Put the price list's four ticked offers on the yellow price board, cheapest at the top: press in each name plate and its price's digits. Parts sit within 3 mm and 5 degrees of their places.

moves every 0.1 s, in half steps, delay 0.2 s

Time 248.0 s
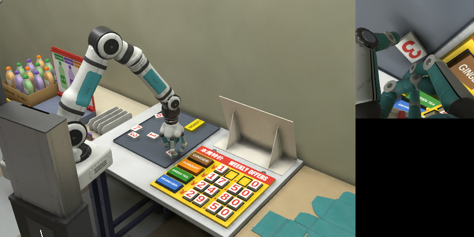C531 R485777648500600500560500420053t500451647i486504617m515522647r484522647l520507591e431635615

R502500498
hold
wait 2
R498508498502502500500
R498518500
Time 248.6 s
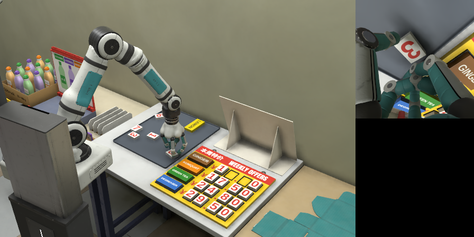C531 R485777648500600500560500420053t500451647i486504617m515522647r484522647l520507591e431635615

R498518500
R498512500
R494506503
R493502507
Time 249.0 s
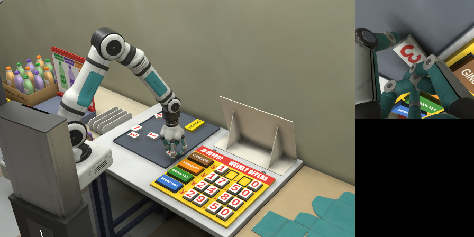C531 R485781649500600500559500419053t500451647i486504617m515522647r484522647l520507591e433637616

R494502505
R498502500
R500504498
R500504498
